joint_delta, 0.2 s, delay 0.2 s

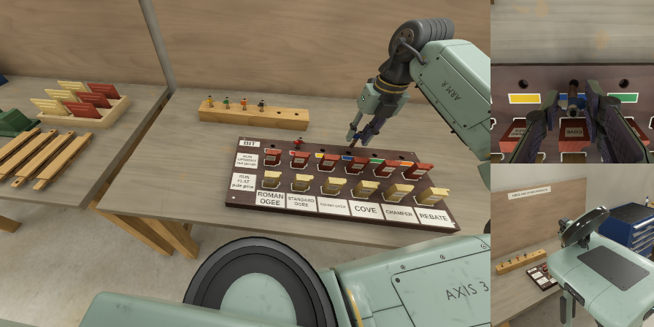R joints 78 104 -77 93 -76 102 17, 676 -260 100, 0 -1 -100, 2 -100 1, 30. Torso joints 609. Base. Head 9 52. Camera 230 11 472, 62 9 -78, 15 -99 0

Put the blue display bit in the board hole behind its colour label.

R506489488513487490496470 B500500500
